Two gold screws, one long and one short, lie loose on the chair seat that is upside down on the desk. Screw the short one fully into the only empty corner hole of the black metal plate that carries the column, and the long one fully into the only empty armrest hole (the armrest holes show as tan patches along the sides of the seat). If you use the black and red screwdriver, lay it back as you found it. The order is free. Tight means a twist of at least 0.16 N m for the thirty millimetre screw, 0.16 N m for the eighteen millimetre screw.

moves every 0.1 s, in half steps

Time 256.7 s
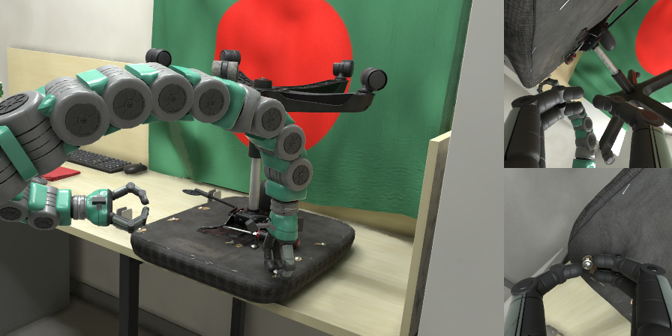C515 R526634526500600499458500591013t500484629i512514630m488514630e481534495 L447613566598499522484430570011t500515630i512487631m488486631e371563514

R495500505502372500500
R495500503500372500500
R495500503500372500500t500502500i500499500m500498500
R494500501500372500500t500505500i500496500m500495500
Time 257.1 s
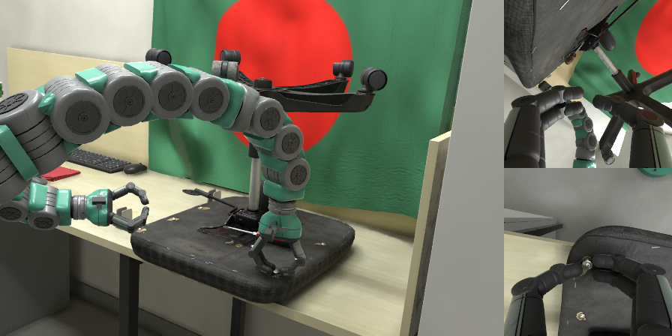C515 R525634527500600500406500534012t500485629i512514630m488514631e480534495 L447613566598499522484430570011t500515630i512487631m488486631e371563514

R494500499500376500500t500505500
R496500499500414500500t500499500i500496501m500495500
R498500502500466500500i500501500m500495500
R500500502500534500500i500501500m500495500
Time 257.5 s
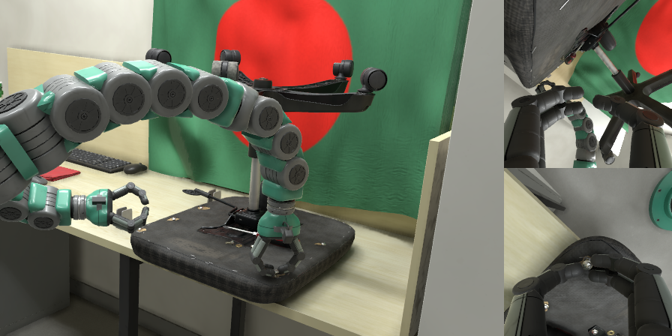C515 R524634527500600500403500476007t500485630i512512631m488507631e480533495 L447613566598499522484430570011t500515630i512487631m488486631e371563514

R504500501500588500500t500505498i500497499m500499499
R506500499500620500500t500509496i500493497m500497497
R506500499500626500500t500512493i500490495m500495495
R505500497500628500500m500495496
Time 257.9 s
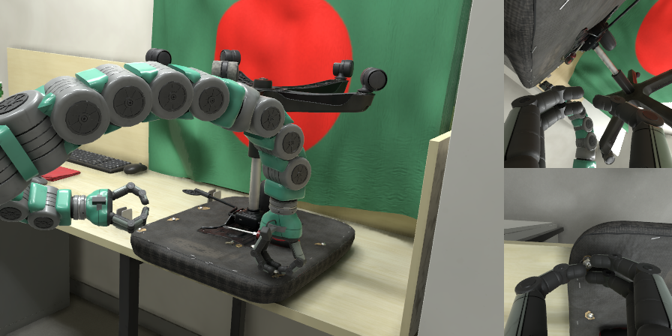C515 R526634527500600500411500545001t500489628i512511630m488504628e480534495 L447613566598499522484430570011t500515630i512487631m488486631e371563514

R503502496500628500500t500509496i500490495m500495498
R503506494500628500500t500506498m500498500
R503506494500626500500t500505499i500494499m500500501
R501506494500626500500
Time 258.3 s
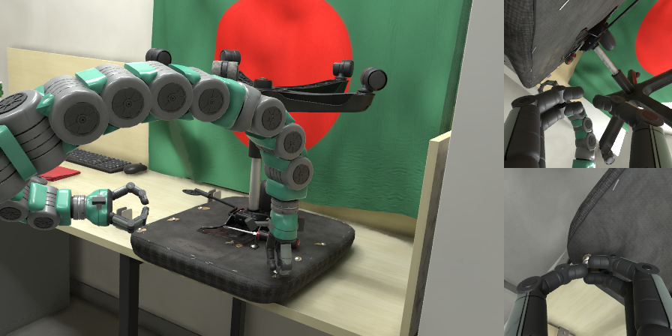C515 R526633526500600500480500598000t500491627i512508628m488501627e481534494 L447613566598499522484430570011t500515630i512487631m488486631e371563514

R499508494498628500500
R499508494498626500500t500503499i500496499m500501501
R497508493500624500500t500501500i500498500m500503501
R497508495500622500500t500500501i500499501m500503502
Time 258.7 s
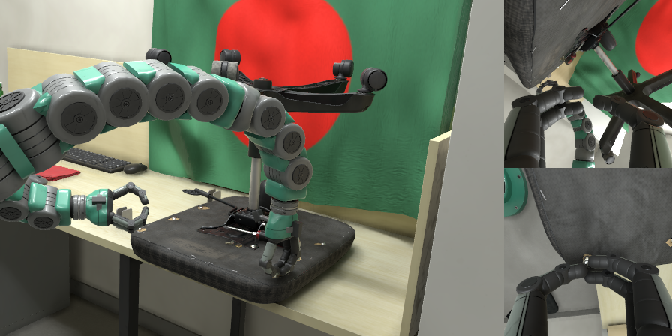C515 R526633525500600500563500578000t500491628i512508629m488502628e480533493 L447613566598499522484430570011t500515630i512487631m488486631e371563514

R495508495500622500500
R494508497500622500500
R494508497500622500500m500501500
R494508499498620500500
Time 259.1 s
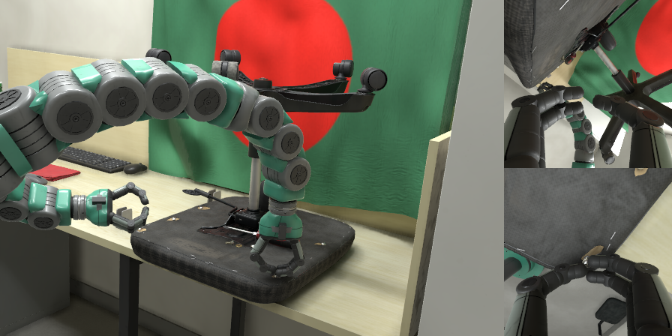C515 R525633524500600501600500503000t500490628i512508629m488504629e480533492 L447613566598499522484430570011t500515630i512487631m488486631e371563514

R494508499498620502500
R494508501500622502500
R493508503500622500500
R495508503498622500500
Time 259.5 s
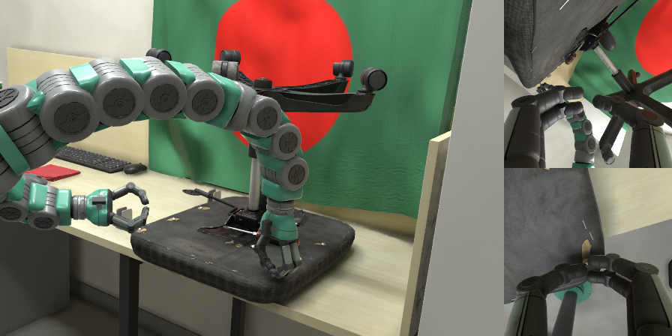C515 R524633525500600500560500420000t500490628i512508629m488505629e479533493 L447613566598499522484430570011t500515630i512487631m488486631e371563514

R497508504498622500500
R497510504500624500500
R499510504500624500500
R499510504500610502500
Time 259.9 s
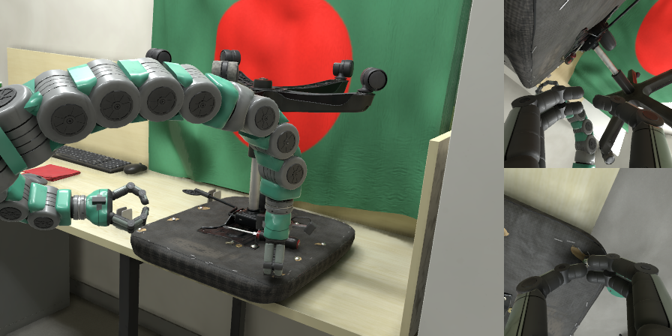C515 R524633526500600500478500402000t500490628i512508629m488505629e477534493 L447613566598499522484430570011t500515630i512487631m488486631e371563514

R500508502500568502500
Rt500499500i500501500m500501500
Rt500498500i500502500m500502500
Rt500497500i500503500m500503500
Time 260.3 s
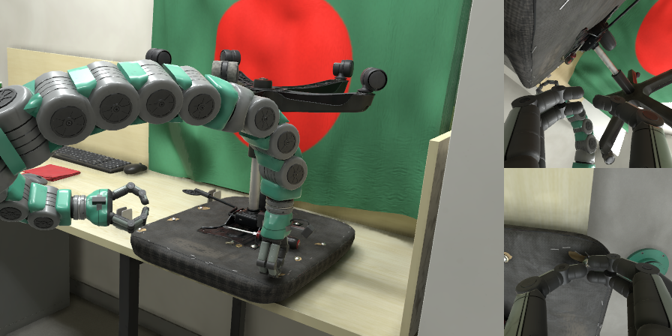C515 R524634526500600501459501409000t500490627i512508628m488506629e477535494 L447613566598499522484430570011t500515630i512487631m488486631e371563514

R498508498t500496501i500504501m500503500
Rt500495501i500505501m500504500
Rt500495501i500504501
R498504498498468500500i500503501
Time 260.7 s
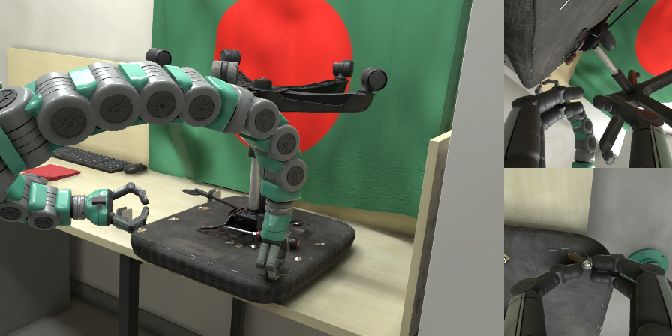C515 R524634526500600500460500409009t500485628i512513629m488510629e477535494 L447613566598499522484430570011t500515630i512487631m488486631e371563514

R499500496498420500500t500499500i500501500
R499500494500386500500t500501501i500500501m500503501
R501500494502378502500m500504501
R503500494500378500500i500500501
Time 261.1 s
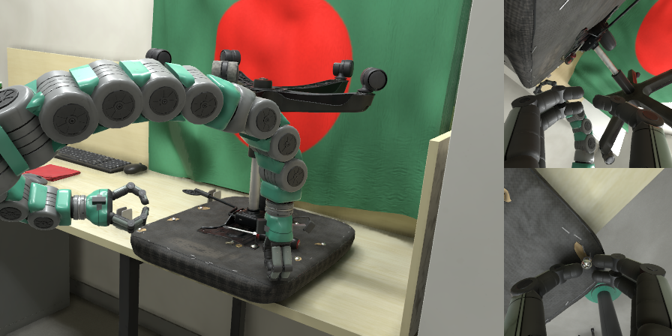C515 R523634525500600500526500403012t500484629i512514630m488512630e478534493 L447613566598499522484430570011t500515630i512487631m488486631e371563514

R505500495500378500500
R505498495500378500500
R507500497502378500500
R506500499500378500500
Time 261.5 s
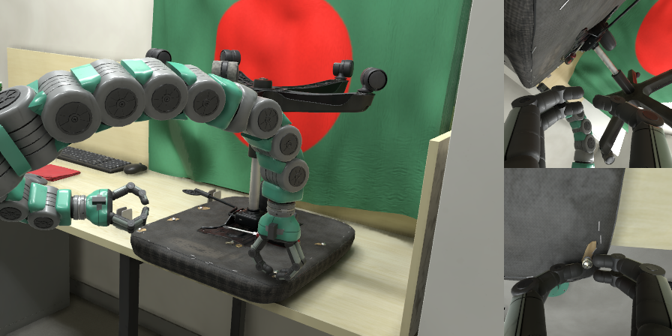C515 R524634524500600500590500457012t500485629i512514630m488514630e479533493 L447613566598499522484430570011t500515630i512487631m488486631e371563514

R506500499500378500500
R506500501500380500500
R506500501500380500500
R505500505500378500500
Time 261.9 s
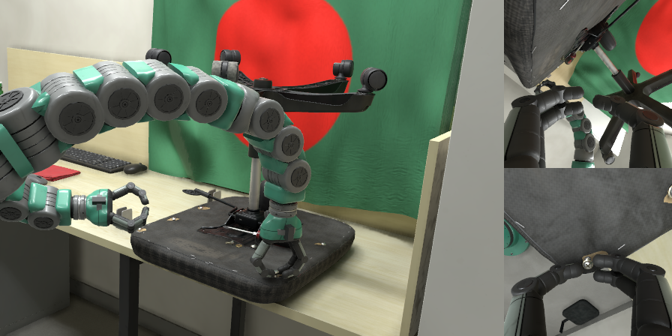C515 R526634524500600500587500549012t500485629i512514630m488514630e480534493 L447613566598499522484430570011t500515630i512487631m488486631e371563514

R505498505500378502500
R505498505500378502500
R501500504500378500500
R499500506502374500500
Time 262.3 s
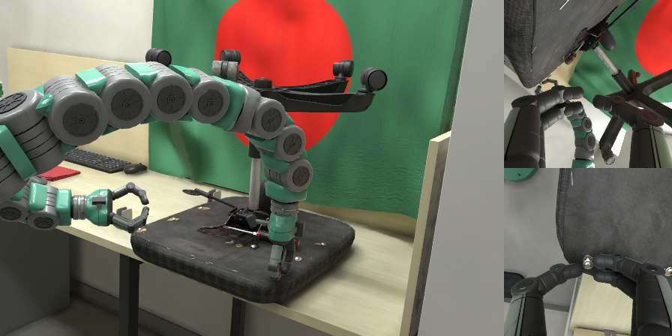C515 R526634525500600499519501598012t500485629i512514630m488514630e481534494 L447613566598499522484430570011t500515630i512487631m488486631e371563514

R499500506502374500500
R499500506500374500500
R497500506500372500500
R497500506500372500500
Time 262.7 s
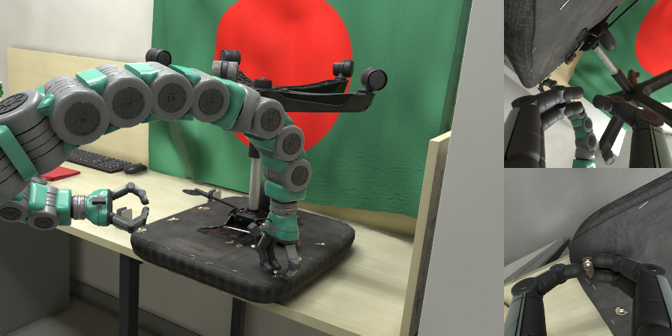C515 R526634527500600500435500576012t500485629i512514630m488514630e480534495 L447613566598499522484430570011t500515630i512487631m488486631e371563514

R495500503500372500500
R493500503500372500500t500503500i500497500m500498500
R494498501500372500500t500505500i500495500m500495500
R494500501500382500500t500500501i500495500
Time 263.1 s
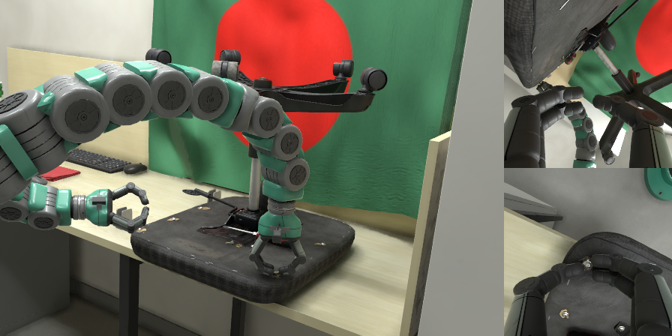C515 R525634527500600500400500497008t500487630i512511631m488511630e480533495 L447613566598499522484430570011t500515630i512487631m488486631e371563514

R496500499500424500500t500499500i500495500m500495500
R498500500500478502500i500500499m500495500
R502500500500546500500i500501499m500495500
R506502501500596500500t500503499i500497499m500499500
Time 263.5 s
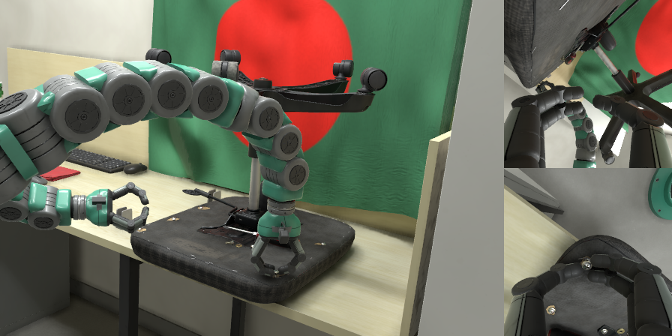C515 R525634527500600500400500496007t500485630i512511631m488506630e480533495 L447613566598499522484430570011t500515630i512487631m488486631e371563514

R506500501500622500500t500507497i500493498m500498498
R506500499500626500500t500510494i500490496m500495496
R507500497500628500500t500511493i500490494m500494495
R505500497500628500500i500489494m500494497
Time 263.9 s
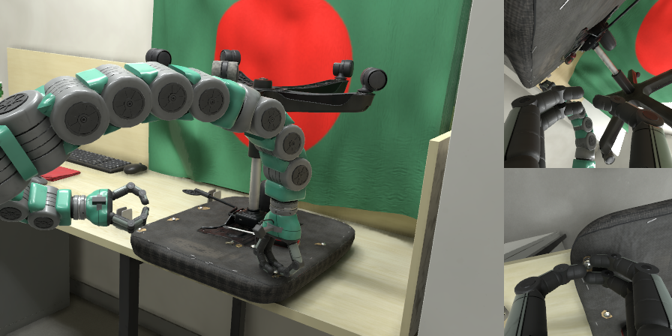C515 R526634526500600500434500575000t500491626i512510631m488501626e481534495 L447613566598499522484430570011t500515630i512487631m488486631e371563514

R503502496500628500500t500508497i500488493m500497499
R503504496498628500500t500506499
R503506494498628500500t500504499i500492497m500500501
R502506492500628500500t500506497
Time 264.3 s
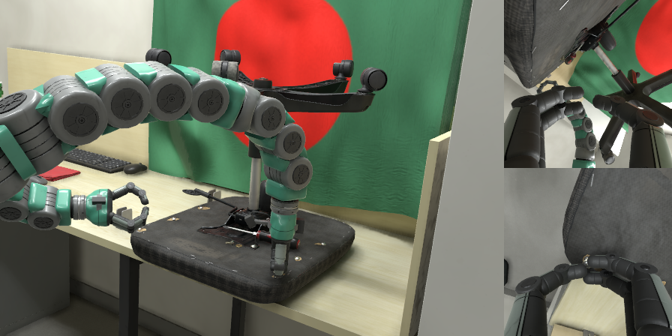C515 R526634526500600500518500598000t500490627i512507629m488501627e480534494 L447613566598499522484430570011t500515630i512487631m488486631e371563514

R500508492500624500500
R499508494500622500500t500508496i500491497m500498499
R497508493498622500500
R497508493498622500500t500509495i500490496m500497498
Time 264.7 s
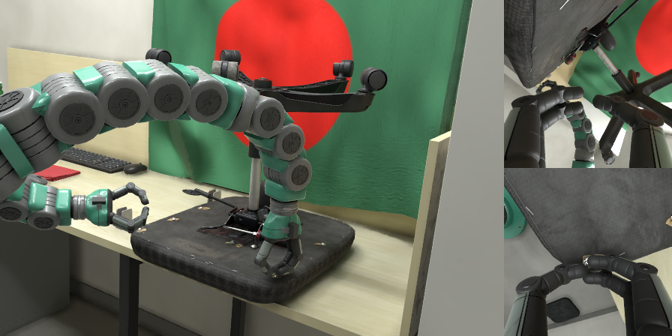C515 R526634525500600500580500559000t500491627i512507629m488500627e480533493 L447613566598499522484430570011t500515630i512487631m488486631e371563514

R497508495500622500500
R494508497500622500500
R494508497500622500500
R494508497498622500500
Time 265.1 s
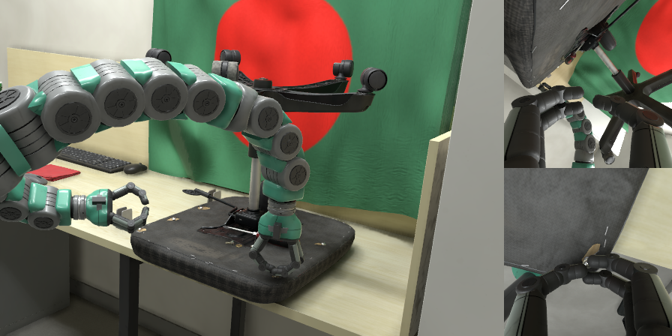C515 R525634525500600501595500467000t500491627i512507629m488500627e479533493 L447613566598499522484430570011t500515630i512487631m488486631e371563514

R494508499498622502500
R494508499500622502500
R496508501500622500500
R496508501498622500500
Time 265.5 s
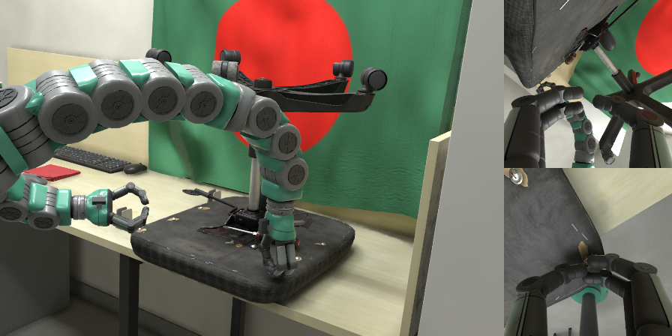C515 R524634525500600500537500407000t500491627i512507629m488500627e478534493 L447613566598499522484430570011t500515630i512487631m488486631e371563514

R495508503498622500500
R497508504500624502500e501506506
R497508504500604502500t500505497i500494498m500499499
R498508500500556502500t500501500i500499500m500499500
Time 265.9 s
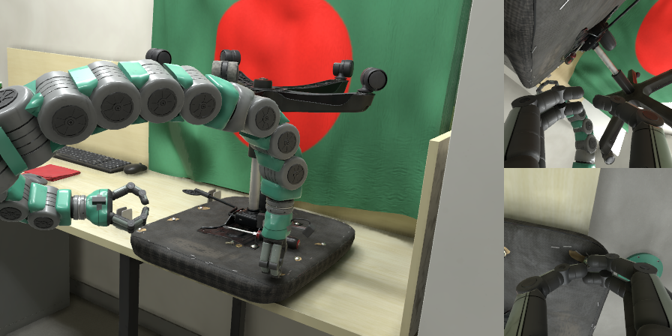C515 R524634526500600500462500408000t500491628i512507629m488500627e478534494 L447613566598499522484430570011t500515630i512487631m488486631e371563514

R498508498500494500500t500499500i500501500m500501500 L500500500
R497508495500432500500t500498500i500502500m500502500
R497508493500392502500t500497500i500503500m500503499
R500508492500376502500t500497501i500503501m500503500
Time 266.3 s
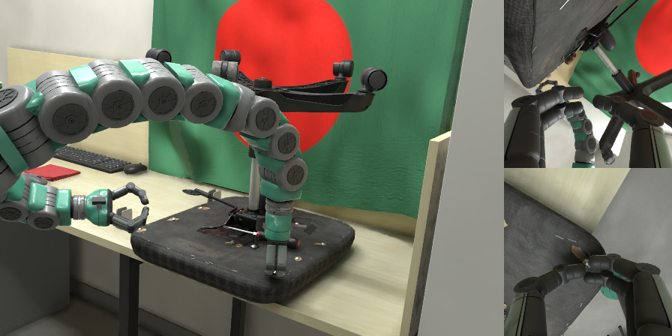C515 R524634525500600500510500401001t500488627i512509629m488502627e478534493 L447613566598499522484430570011t500515630i512487631m488486631e371563514

R502506492500376500500t500494502i500506502m500510502
R503506493500376500500t500494502i500506502m500511503
R505504495500376500500t500494502i500506501
R505502497500378500500t500499501i500502501m500505502
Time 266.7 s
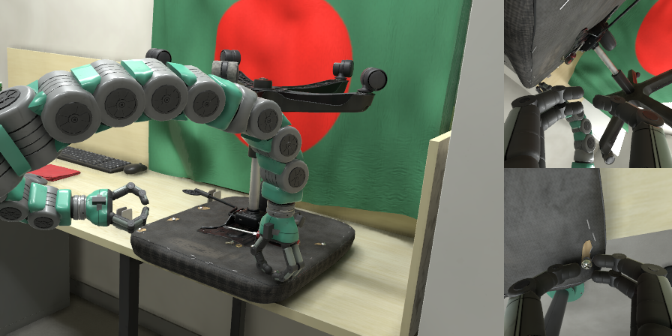C515 R524635524500600500583500444016t500481629i512516631m488512629e479534493 L447613566598499522484430570011t500515630i512487631m488486631e371563514

R504498499500378500500t500502500i500499500
R506500499500380500500t500503500
R506500499500380500500
R506500501500380500500m500501500
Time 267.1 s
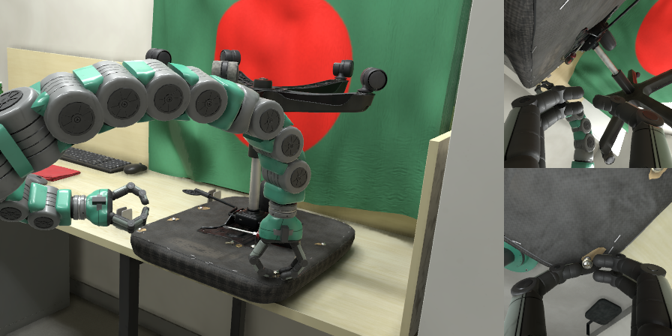C515 R525635524500600500597500525013t500484629i512515631m488514630e480534493 L447613566598499522484430570011t500515630i512487631m488486631e371563514

R505498505500378500500
R505500505500378500500
R505500505500378500500
R503500505500378500500
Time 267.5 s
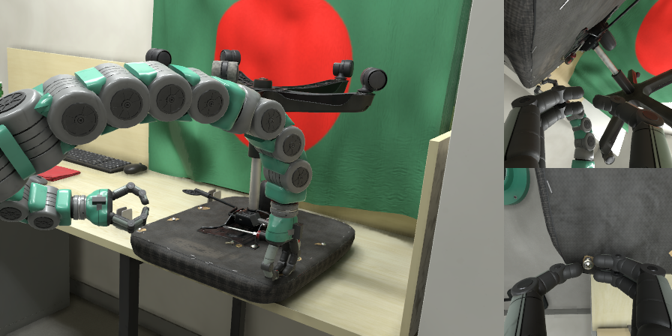C515 R526635525500600500544500590013t500484629i512515631m488514630e481534494 L447613566598499522484430570011t500515630i512487631m488486631e371563514

R501498506500376502500
R499500506500374502500
R499500506500372500500
R497500506502372500500
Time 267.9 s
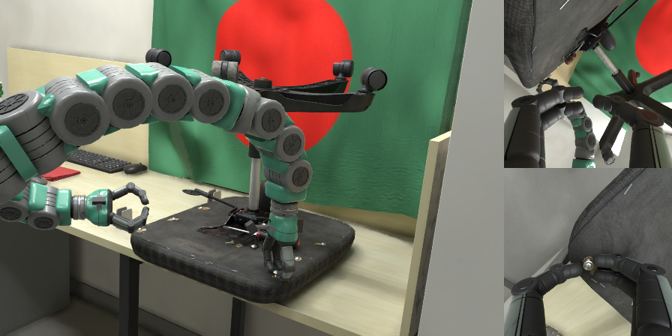C515 R526635526500600500457500591013t500484629i512514631m488514630e481534495 L447613566598499522484430570011t500515630i512487631m488486631e371563514

R495500505502372500500
R495500503500372500500
R495500503500372500500
R494500501500374500500
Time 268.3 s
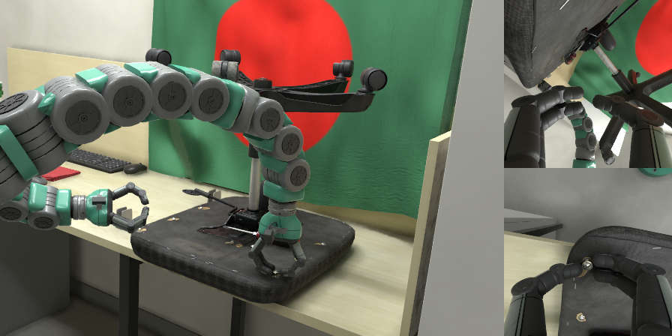C515 R525635527500600500403500523013t500484629i512514631m488514630e480534495 L447613566598499522484430570011t500515630i512487631m488486631e371563514

R494500501500376500500
R496498499500412500500
R498500500
R498500500500492500500
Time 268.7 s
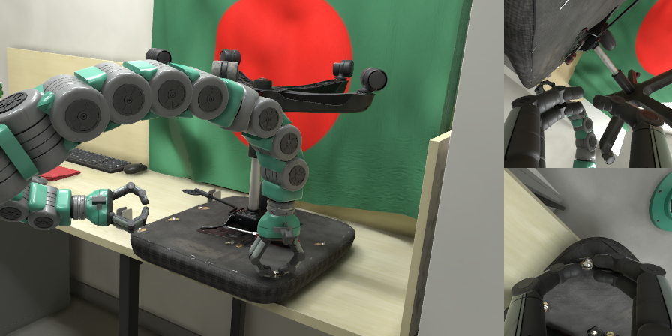C515 R524635527500600500404500473013t500484629i512514631m488514630e480533495 L447613566598499522484430570011t500515630i512487631m488486631e371563514

hold
R500500500t500502500i500498500m500499500
R500500500t500505500i500495500m500495500
R500498500500504500500i500495500
R502498502500542500500t500499500i500495500m500495500
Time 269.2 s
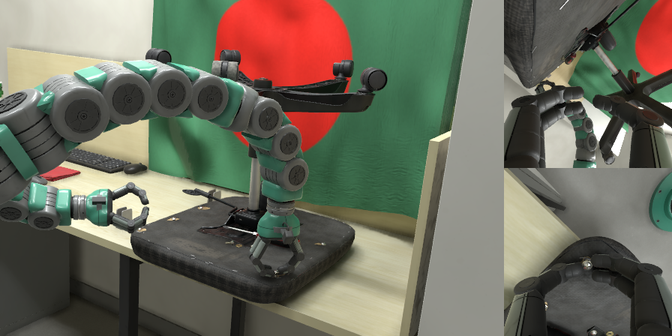C515 R524634527500600500403500474008t500486630i512511631m488511631e480533495 L447613566598499522484430570011t500515630i512487631m488486631e371563514

R504500501500590500500i500500499m500495500
R506500501500618500500i500500499m500495500
R508498500500626500500t500502499i500498499m500499500
R507500497500628500500t500506497i500495498m500498498
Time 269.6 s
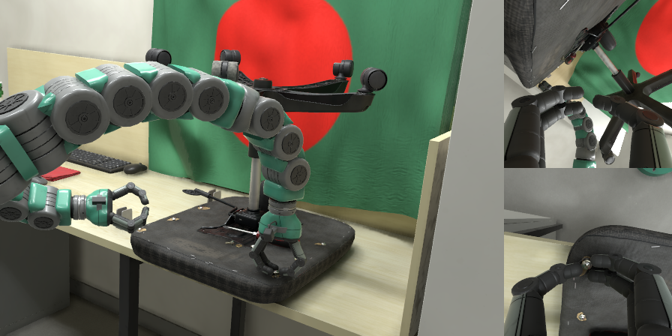C515 R525634527500600500411500545007t500485630i512511631m488506631e480534495 L447613566598499522484430570011t500515630i512487631m488486631e371563514

R507500495500628500500t500510494i500491496m500495496
R505500495500628500500t500511493i500490494m500493495
R503500496500628500500t500509496m500495497
R501504494500628500500t500505499i500490496m500498499
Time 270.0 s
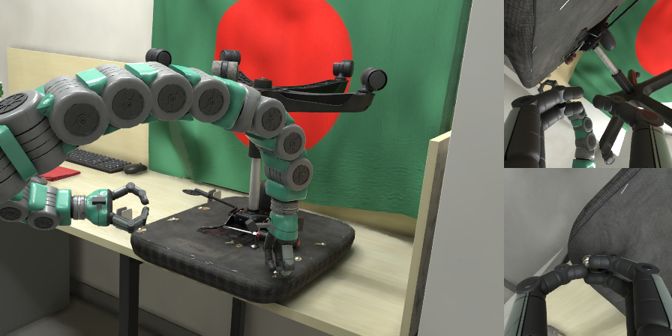C515 R526634526500600500480500598000t500490627i512508628m488501626e481534494 L447613566598499522484430570011t500515630i512487631m488486631e371563514

R499504494500626500500t500504499i500493499m500500501
R499506494498624500500
R497506493498624500500t500502499i500495499m500502501
R495506495500622500500t500499501i500498500m500503502
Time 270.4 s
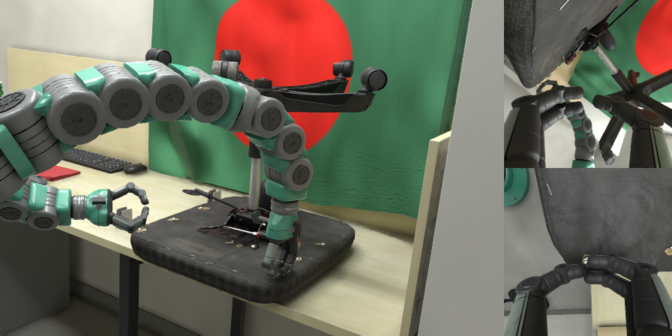C515 R526634525500600500563500578000t500490628i512507629m488502628e480534493 L447613566598499522484430570011t500515630i512487631m488486631e371563514

R495506495500622500500
R494506497500622502500
R493506497500622500500
R492506498500620500500
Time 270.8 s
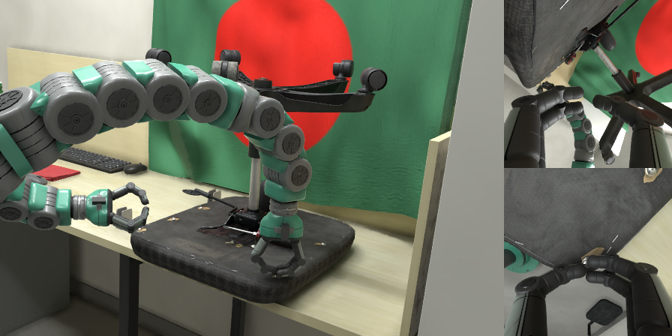C515 R525634524500600500600500503000t500490628i512507629m488504629e480533493 L447613566598499522484430570011t500515630i512487631m488486631e371563514

R494506501498620500500
R494508501498622502500
R493508503500622500500t500501501i500498500
R495508503500622500500
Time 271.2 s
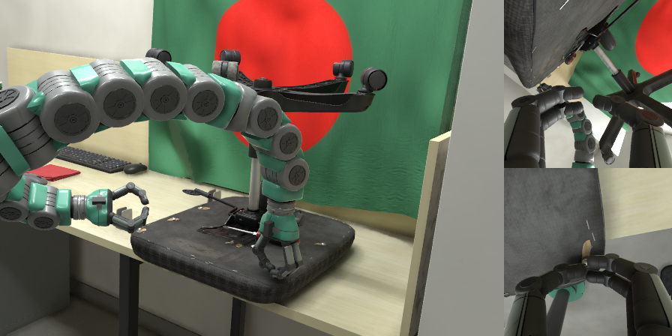C515 R524634524500600500568500427000t500489628i512507629m488504629e479533493 L447613566598499522484430570011t500515630i512487631m488486631e371563514

R495508505500622500500
R497508506500622502500
R499508506500624502500
R499508506498610502500i500498500
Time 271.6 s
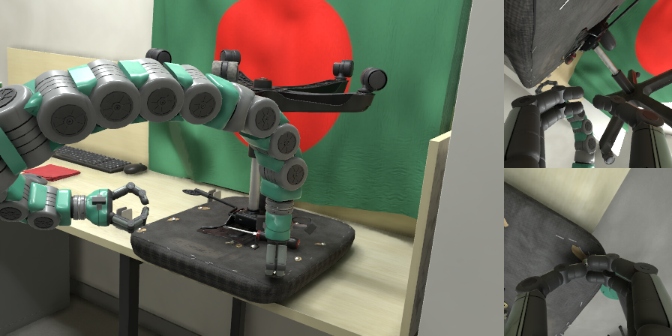C515 R523634526500600501488501401000t500490628i512507629m488504629e478534493 L447613566598499522484430570011t500515630i512487631m488486631e371563514

R499508504498566500500i500499500
R500508500498508500500t500499500i500501500m500501500
R499508496500444502500t500497500i500501500m500502500
R499508494500398502500t500496500i500502500m500503500
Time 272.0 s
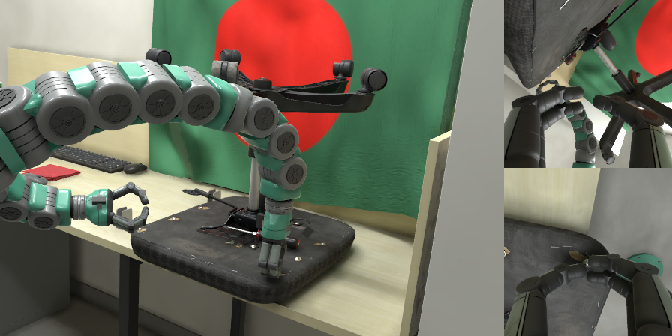C515 R524634526500600500475500403000t500489627i512508629m488505629e477535494 L447613566598499522484430570011t500515630i512487631m488486631e371563514

R500506492500376500500t500496500i500503500m500503500
R499506494500374500500t500495501i500504501m500504500
R503504494500376500500i500504501
R505502497500378500500
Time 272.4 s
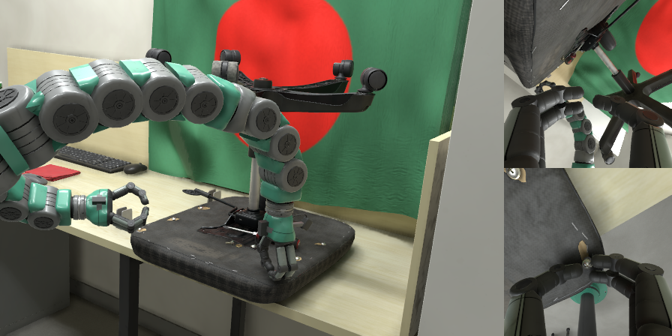C515 R524634525500600500557500418010t500484628i512513629m488509629e478534493 L447613566598499522484430570011t500515630i512487631m488486631e371563514

R505500495500378500500t500501500
R505500497500378500500m500504500
R506500499500380500500t500501501m500504501
R506500501500380500500i500500501m500504501
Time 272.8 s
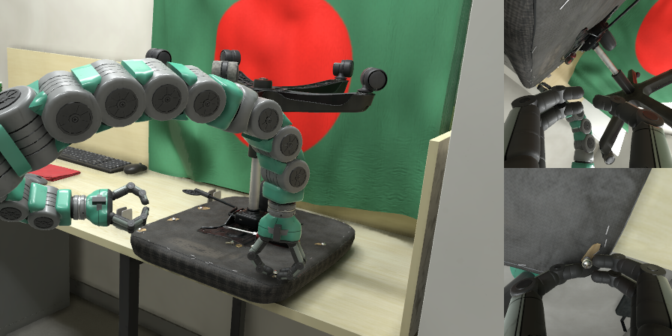C515 R525635524500600500599500490012t500485628i512514630m488512630e479534493 L447613566598499522484430570011t500515630i512487631m488486631e371563514

R506500501500380500500
R506500501500378500500
R505500505500378500500
R503500507500378500500
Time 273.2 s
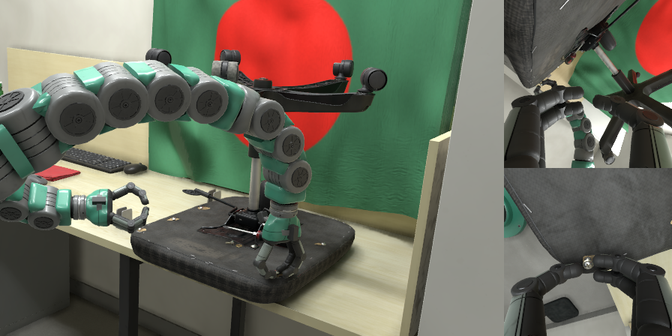C515 R526635525500600500573500568013t500485629i512514631m488514630e480534493 L447613566598499522484430570011t500515630i512487631m488486631e371563514

R503498505500378500500
R503498505500376500500
R501500506500374500500
R498500508500372500500
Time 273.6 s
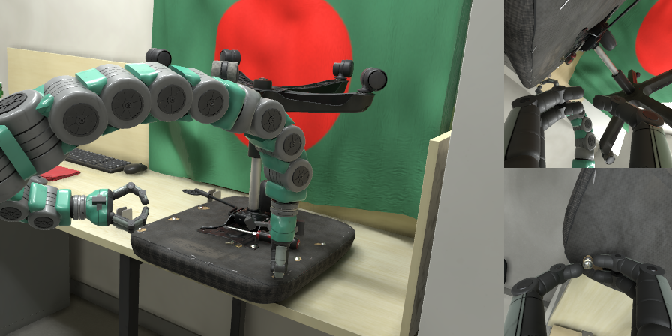C515 R526634526500600500506500600013t500485629i512514631m488514630e481534494 L447613566598499522484430570011t500515630i512487631m488486631e371563514

R497500506500372500500
R495500505500372500500
R495500505500372500500
R495500503500372500500t500501500i500499500
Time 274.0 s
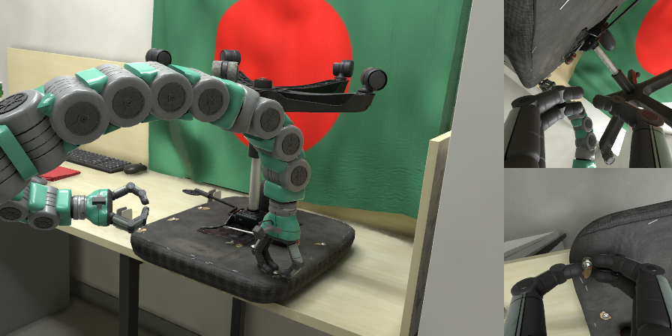C515 R526635527500600500425500566013t500485629i512514631m488514630e480534495 L447613566598499522484430570011t500515630i512487631m488486631e371563514

R494500501500372500500t500505500i500495500m500496500
R494500499500374500500
R494500499500406500500t500499500i500495500m500495500
R496500499500454502500i500500499m500495501
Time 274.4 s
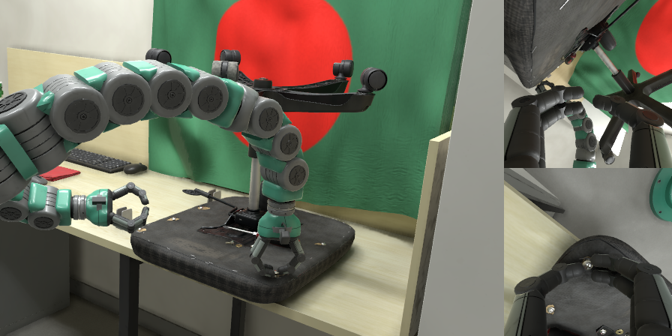C515 R525635527500600500402500479008t500486630i512511632m488511630e480533495 L447613566598499522484430570011t500515630i512487631m488486631e371563514

R500500500500520502500i500500499m500495500
R504500501500578500500m500495500
R506500501500614500500t500504499i500496499m500499499
R506500499500626500500t500508496i500493497m500497497
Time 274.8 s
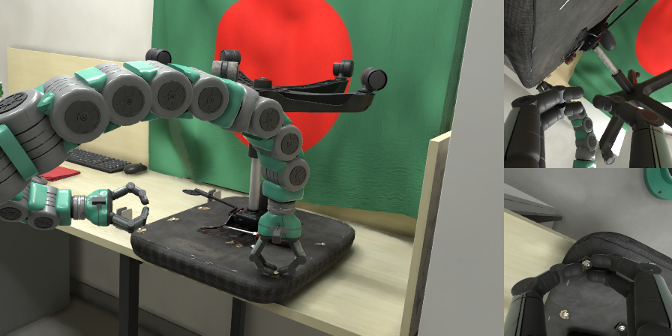C515 R525634527500600500402500519006t500485629i512511631m488506630e480534495 L447613566598499522484430570011t500515630i512487631m488486631e371563514

R507500497500628500500t500511493i500490495m500495495
R507500497500628500500t500510494m500495496
R505502497500628500500t500508497i500489495m500495498
R505504497498628500500t500504500i500492498m500499501
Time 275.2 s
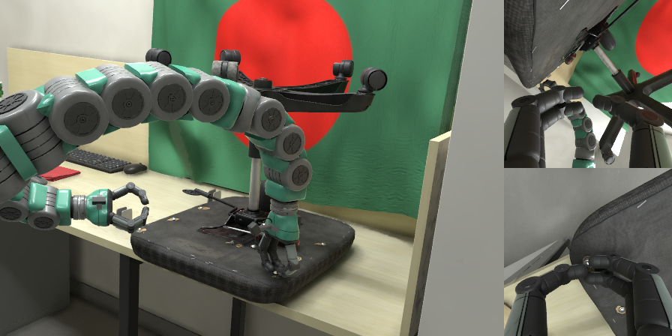C515 R526634526500600500455499589000t500491627i512508628m488501626e481534494 L447613566598499522484430570011t500515630i512487631m488486631e371563514

R503506494498626500500t500503500i500495500m500502502
R501506494500628500500t500501500i500498500m500504502
R502508492500626500500t500501500i500499500
R499508494500624500500
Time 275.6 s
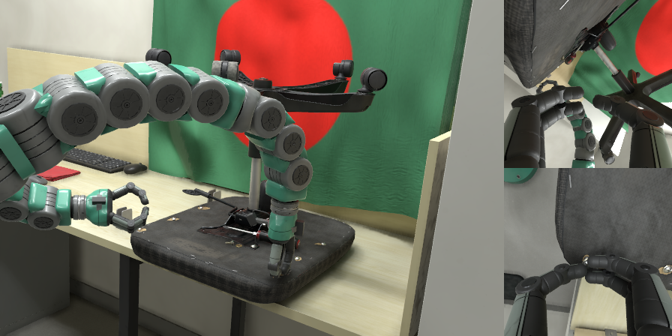C515 R526634525500600500541500591000t500490627i512507629m488504629e480534494 L447613566598499522484430570011t500515630i512487631m488486631e371563514

R497508493500622500500
R497506493500622500500
R495506495498622500500
R494506497498620500500
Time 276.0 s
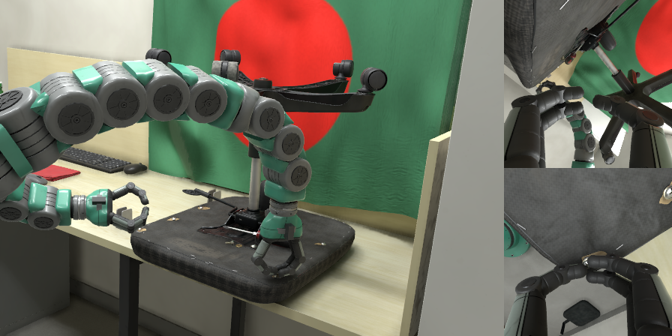C515 R525634525500600500596500528000t500490627i512507629m488505629e480534493 L447613566598499522484430570011t500515630i512487631m488486631e371563514

R494508497500620500500
R494508497500622500500
R494508499500622502500
R494508501500622502500
